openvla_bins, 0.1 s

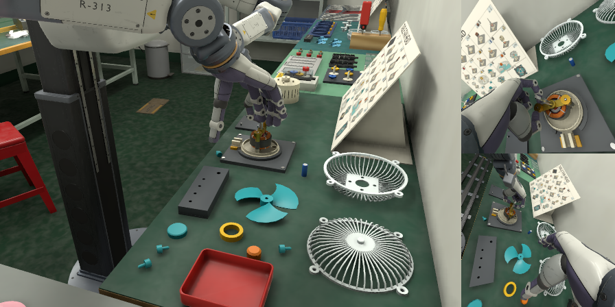R 18 -47 642, 0 88 47, 74 -31 59, 96, tips 15 -12 123, 21 106 124, 4 106 125, -13 107 122, -28 104 102. L 85 -72 955, -2 87 50, -100 -4 4, 2, tips 9 -34 106, 27 -58 108, 6 -44 74, -10 -41 66, -22 -40 59. Base. Camera 459, 0 -88 -48

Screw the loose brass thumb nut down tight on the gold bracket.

128 128 128 128 128 128 255 128 128 128 128 128 128 128 128 128 128 128 128 128 128 128 128 128 128 128 128 128 18 129 129 128 127 128 128 128 128 128 128 128 128 128 128 128 128 128 128
